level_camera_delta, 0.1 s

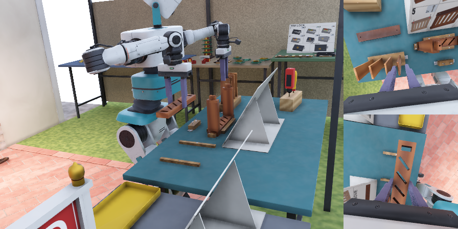R -6 369 1264, 0 100 0, -90 0 45, 52. L 263 384 1763, 0 100 0, -45 0 -89, 32. Base. Camera 577, -2 31 95, 100 8 0

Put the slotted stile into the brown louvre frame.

R530485534500500501490 L500500500500500500500 B500500500
